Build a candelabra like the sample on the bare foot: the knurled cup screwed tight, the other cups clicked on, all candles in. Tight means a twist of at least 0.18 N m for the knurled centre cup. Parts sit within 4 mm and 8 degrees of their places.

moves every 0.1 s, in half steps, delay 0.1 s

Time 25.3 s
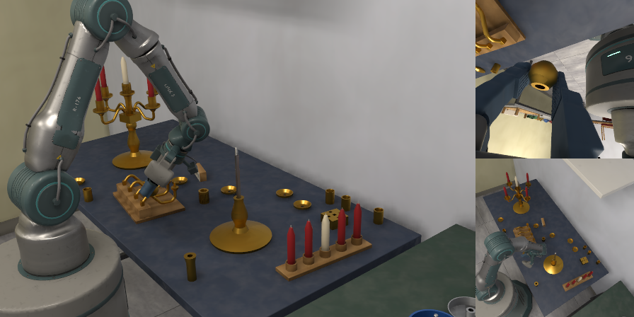C523 R428668603440579508484498401037e423541561

R585398498502510500500
R591406498502510500500
R598412497502510500500
R604422496502510501500
R611430497502510501500
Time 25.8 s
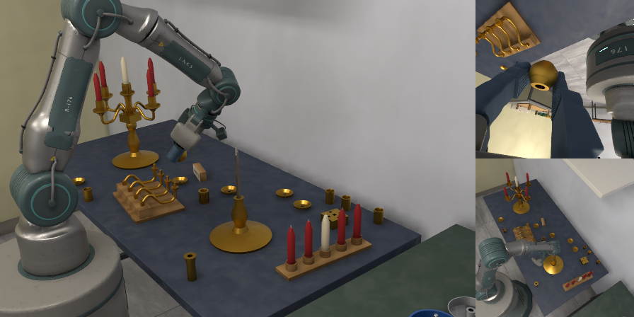C523 R450643603441579515475500403037e422538552

R613444497502510499500
R610456498500510500500
R596474498502508499500
R580490499
R554510499502502499500
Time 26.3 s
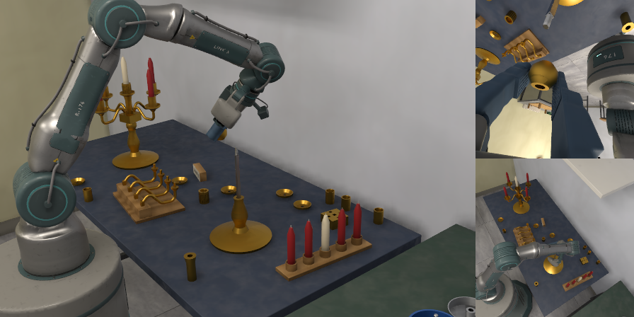C523 R478630602442579520467500405037e435544552

R532522500
R513518500
hold
hold
hold
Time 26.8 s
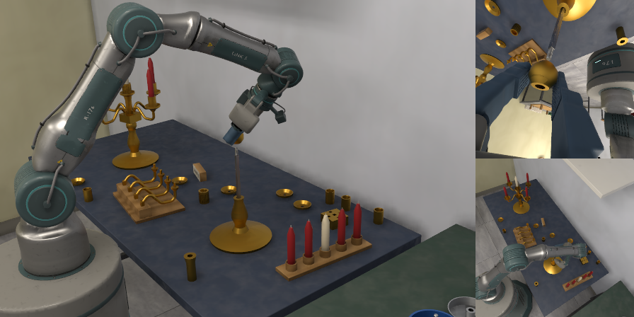C523 R487633602442579521467501406037e442549553

hold
hold
R496496501
hold
R496496501
hold
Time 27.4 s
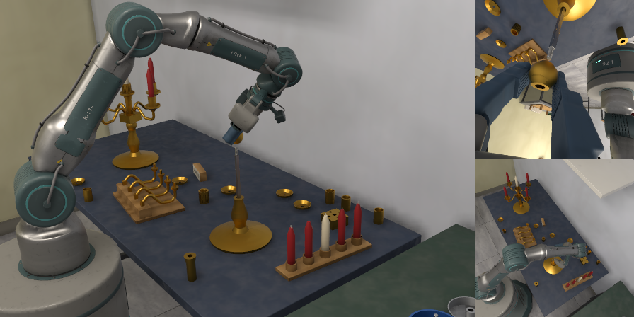C523 R487633602442579521467501406037e442549554

hold
R497510499
R496522499
R497530499
R498528501499502498500
R497522499
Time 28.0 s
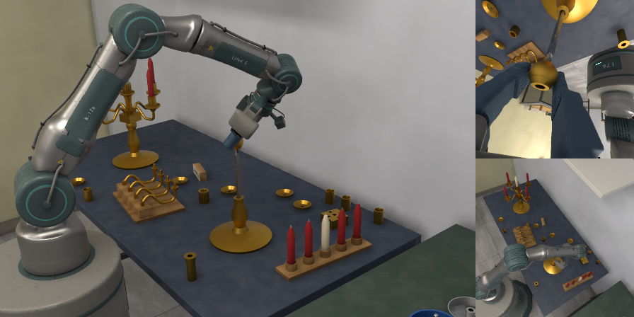C523 R487638602442579521467501406037e443550554

R496516499
R497508499
hold
hold
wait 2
R498502501
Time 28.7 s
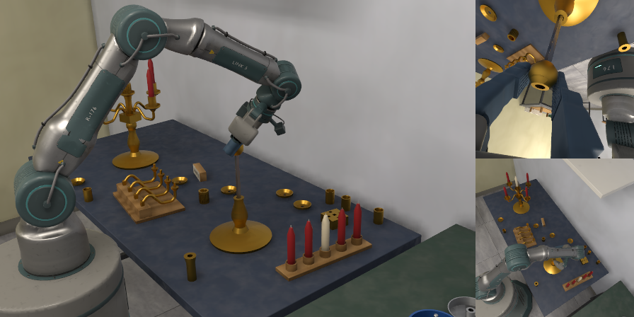C523 R487641602443579522466501406037e444550554

R498506501
R496508499
R496508499
R497508499
R498506501
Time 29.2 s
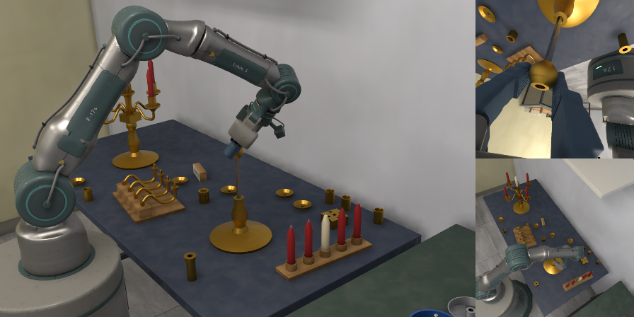C523 R486644602443579522466501406037e444551555

R498502501
hold
hold
R497518499
R497542499
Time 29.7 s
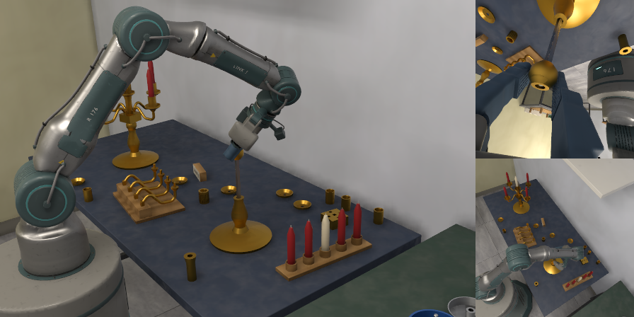C523 R486645602443579522466501406037e445551555

R498562501
R498568501
R497572499
R497572499
R497566499
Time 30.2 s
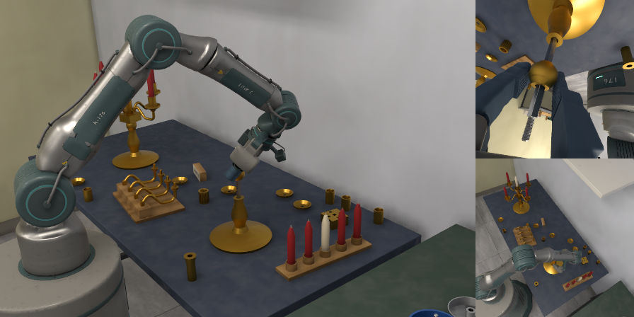C523 R487662602442579522466501406037e450556557

R498556501
R498542501
R498528501
R497512499
hold
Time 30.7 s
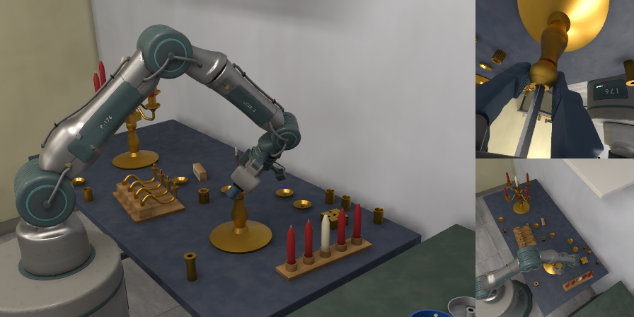C523 R486674602443579522466501406037e456562559

hold
R497500499500498500514
hold
hold
hold
hold
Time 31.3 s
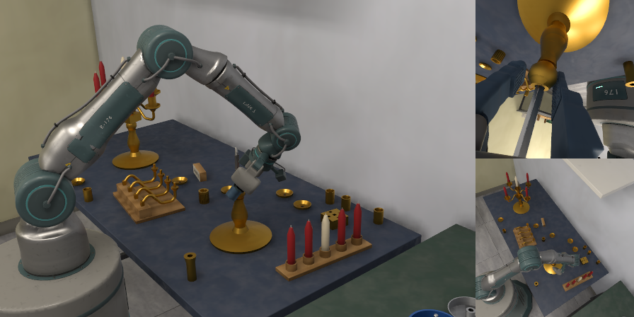C523 R486675602443579522467501406051e456563559

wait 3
R512488492
R528480484
R540474480
R540474482
R540470482
